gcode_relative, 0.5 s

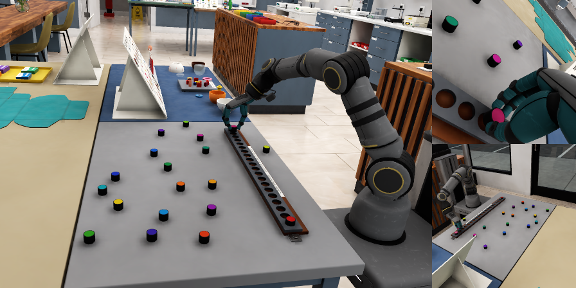R 315 -435 841, 0 0 -100, 97 -26 0, 14, tips 12 26 104, 20 53 105, 5 53 105. Base. Camera 700 678 1280, -26 -88 -40, -97 25 7

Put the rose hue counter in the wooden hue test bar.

G91 G1 X-0.6 Y-0.3 Z-9.3 A0.0 B0.0 C0.0 S17.7
M100 (thumb) -1.1 -11.9 3.1
M100 (index) 1.1 6.1 1.4
M100 (middle) 0.1 5.4 1.6
